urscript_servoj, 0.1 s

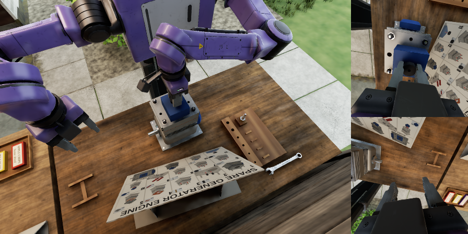R joints 155 87 44 120 -28 -134 58, 388 -383 1126, 0 0 -100, 42 -91 0, 60. L joints 81 0 107 99 -44 -139 -122, 353 -103 1069, 0 0 -100, 100 -2 0, 29. Torso joints 798. Base. Camera 643 -216 1539, -43 16 -89, 42 91 -4
servoj([2.7118, 1.5145, 0.7756, 2.0883, -0.4842, -2.3364, 1.0139]) # right
rq_move(91) # right
servoj([1.4083, -0.0013, 1.8738, 1.7227, -0.7708, -2.4218, -2.1277]) # left
rq_move(177) # left
set_torso([0.798])
set_base([0.000, 0.000, 0.0000])

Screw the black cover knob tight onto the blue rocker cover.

servoj([2.7162, 1.5108, 0.7782, 2.0847, -0.4731, -2.3445, 1.0194]) # right
servoj([1.3530, -0.0228, 1.9178, 1.7202, -0.7401, -2.5336, -2.6436]) # left
rq_move(193) # left
set_torso([0.796])
set_base([0.000, 0.000, -0.0002])
